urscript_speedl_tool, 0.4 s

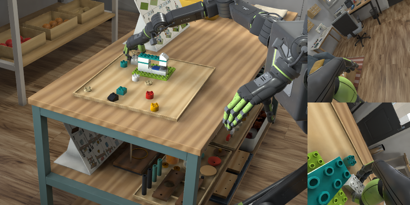R -45 887 1995, 2 96 28, -100 0 6, 26, tips 15 26 124, 23 67 125, 6 67 125, -10 40 63, -21 39 56. L 269 619 1040, 0 100 0, 98 0 19, 96, tips 15 12 123, 21 -106 124, 4 -106 125, -13 -107 122, -28 -104 102. Base. Camera 912, 2 49 87, 100 -4 0

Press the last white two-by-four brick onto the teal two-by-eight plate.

speedl(in_tool([-0.018, 0.000, -0.064, 0.02, 0.00, 0.06]), a=5) # right
rq_move(226) # right
set_thumb([0.000, 0.000, 0.000]) # right
set_index([0.000, -0.006, -0.003]) # right
set_middle([-0.001, -0.005, -0.003]) # right
set_ring([0.000, 0.000, -0.007]) # right
set_little([-0.001, -0.001, -0.004]) # right
speedl(in_tool([0.000, 0.000, 0.000, 0.00, 0.00, 0.00]), a=5) # left
rq_move(0) # left
set_thumb([0.000, 0.000, 0.000]) # left
set_index([0.000, 0.000, 0.000]) # left
set_middle([0.000, 0.000, 0.000]) # left
set_ring([0.000, 0.000, 0.000]) # left
set_little([0.000, 0.000, 0.000]) # left
set_base([0.000, 0.000, 0.000])
